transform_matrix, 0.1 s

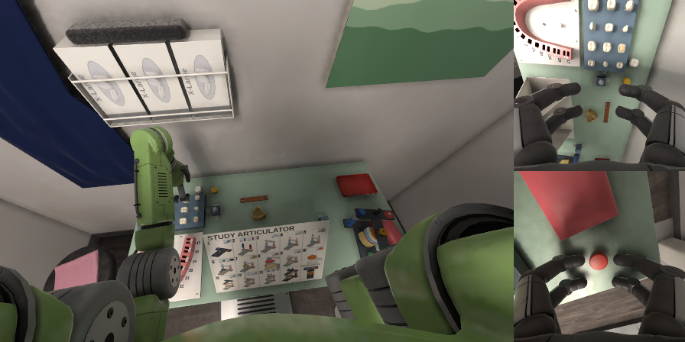R 154 -629 799, 0 0 -100, -37 -93 0, 36, tips 18 -26 131, 18 26 131, -18 25 130, -18 -26 131. L 463 218 1066, 0 0 -100, 100 4 0, 49, tips 18 32 130, 18 -32 131, -18 -32 130, -18 32 131. Base. Head -7 56. Camera 103 -10 1675, 56 -7 -83, -12 -99 0
right matrix: 0.928 -0.373 0.000 0.154 -0.373 -0.928 0.001 -0.629 0.000 -0.001 -1.000 0.799; gripper: 0.036; thumb: 0.018 -0.026 0.131; index: 0.018 0.026 0.131; middle: -0.018 0.025 0.130; ring: -0.018 -0.026 0.131
left matrix: -0.042 0.999 -0.001 0.463 0.999 0.042 0.003 0.218 0.003 0.000 -1.000 1.066; gripper: 0.049; thumb: 0.018 0.032 0.130; index: 0.018 -0.032 0.131; middle: -0.018 -0.032 0.130; ring: -0.018 0.032 0.131
base: 0.000 0.000 0.000
head: -0.120 0.972

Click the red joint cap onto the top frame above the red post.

right matrix: 0.928 -0.372 0.000 0.154 -0.372 -0.928 0.001 -0.629 -0.001 -0.001 -1.000 0.799; gripper: 0.032; thumb: 0.018 -0.023 0.131; index: 0.018 0.023 0.131; middle: -0.018 0.023 0.131; ring: -0.018 -0.023 0.131
left matrix: -0.042 0.999 0.000 0.463 0.999 0.042 0.003 0.218 0.003 0.000 -1.000 1.066; ring: -0.018 0.032 0.130
